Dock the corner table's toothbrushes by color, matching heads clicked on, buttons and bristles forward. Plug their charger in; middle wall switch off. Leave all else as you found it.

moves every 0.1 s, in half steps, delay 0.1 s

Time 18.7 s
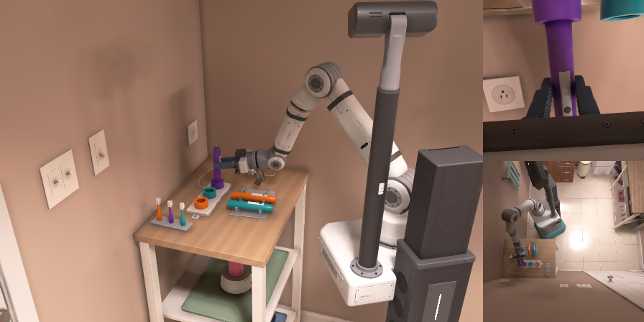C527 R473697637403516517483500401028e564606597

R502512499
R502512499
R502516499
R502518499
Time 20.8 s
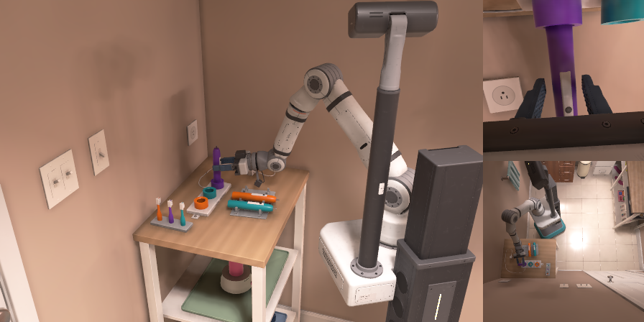C527 R473698637403516517483501401046e563607598

R510498499499500498500
R524496496499500496500
R541494490494498489500
R551492482487494481500
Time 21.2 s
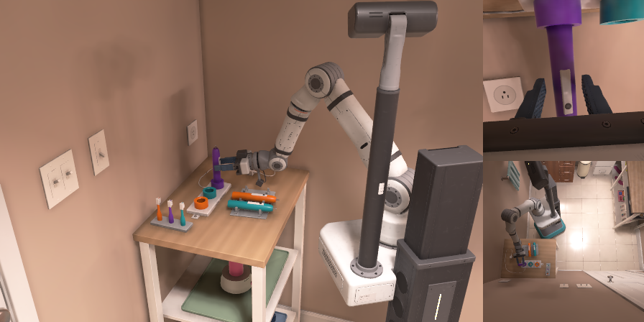C527 R476698637403517517483500401046e565606597

R553490471480490469500
R552490460476488457500
R548492455478490455500
R545494452480492456500
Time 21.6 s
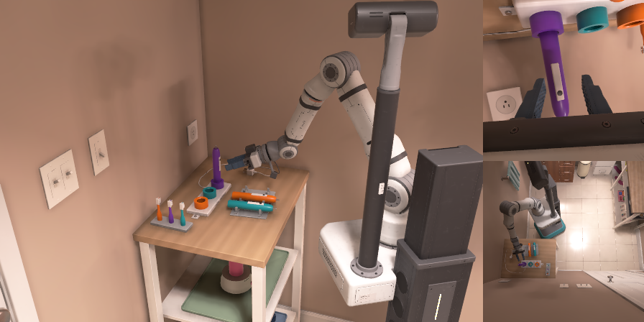C527 R486696631408539507489490401046e576595591

R540496450483494459500
R537496449487496462500
R535498449490496465500
R531500451491498467500
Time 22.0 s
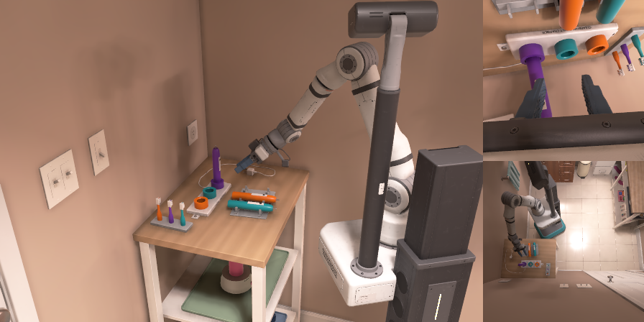C527 R495695620424564497489482402046e585587580

R531502451491500469500
R531504451494500470500
R531506451494500470500
R530506453496502472500
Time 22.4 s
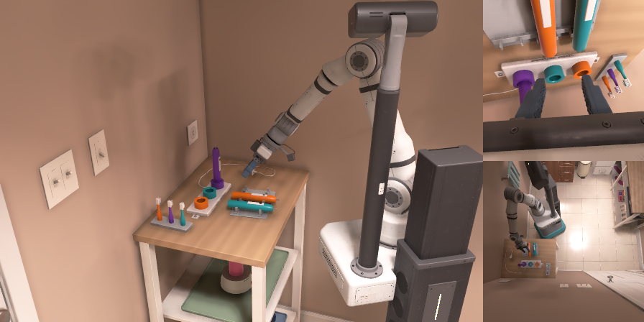C527 R502695610440580493485480403046e589583572

R527508456496502472500
R523510462497502473500
R517510475499502479500
R512506485501502485500
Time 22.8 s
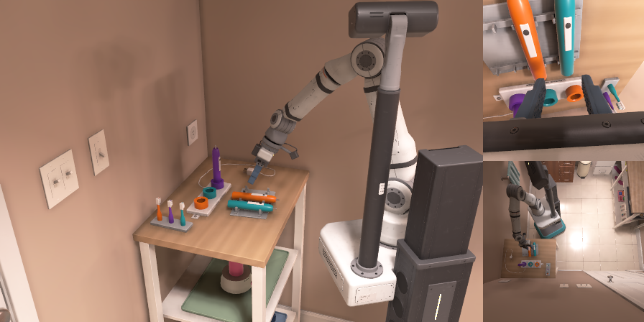C527 R508697601457590491480481404046e591582567

R506502492
hold
hold
hold
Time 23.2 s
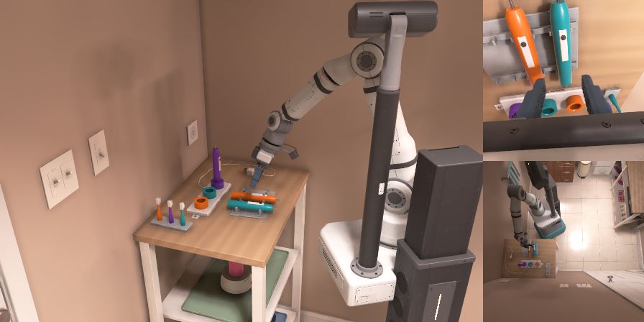C527 R509698599463593492477483404046e590582566

R501514497
R500532494
R497556491500502500500
R498572488
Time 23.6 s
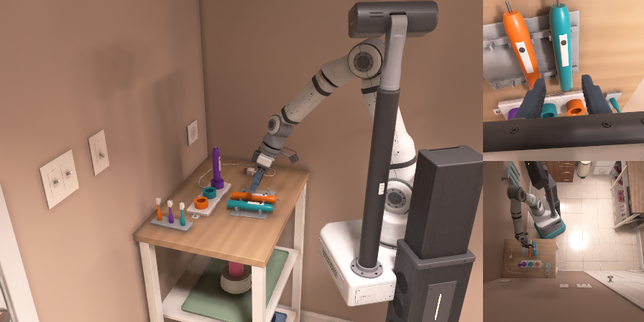C527 R509702598463593492477483404046e589582567

R497576486
R498570488
R497548492
R501528496500500500460
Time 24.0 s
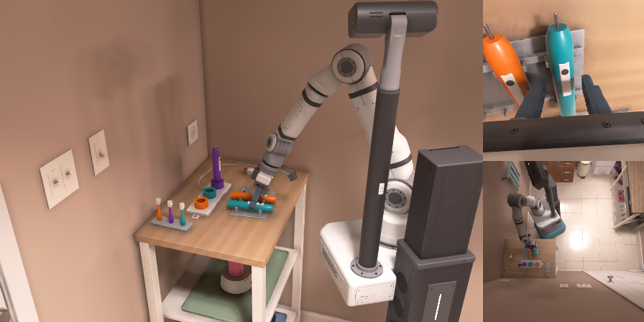C527 R509718595463593492477483404046e579587572

R501512497500500500460
R499506498500500500460
R497502499500500500462
R500500500
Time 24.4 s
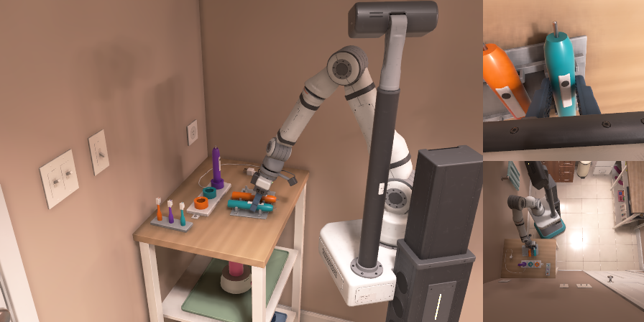C527 R509720595463593492477483404028e576589573

hold
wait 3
R500490500
R500478500503498501500
R497464503510490503500
